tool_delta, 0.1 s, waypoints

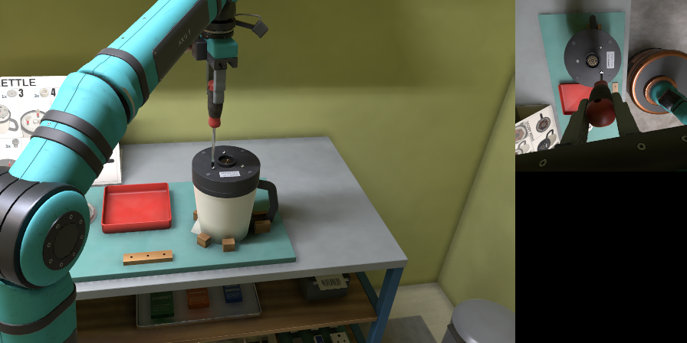R -57 416 925, 0 100 0, 39 0 -92, 31. Base. Camera 811, 4 54 84, 100 -7 0

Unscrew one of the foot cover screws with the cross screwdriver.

R500499491500500499491 B500500500
